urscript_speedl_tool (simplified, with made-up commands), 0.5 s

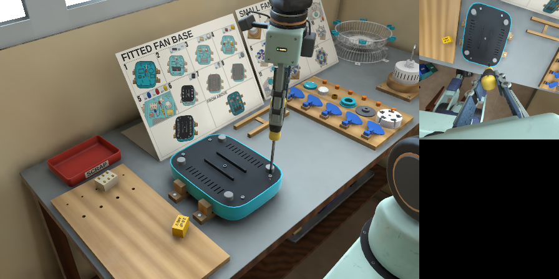R 134 440 696, 0 100 1, 30 -1 95, 31. Base. Camera 1469, -1 59 81, 100 1 0

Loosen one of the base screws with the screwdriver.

speedl(in_tool([0.003, -0.004, 0.000, 0.01, 0.00, 2.18]), a=5)
rq_move(215)
set_base([0.000, 0.000, 0.000])
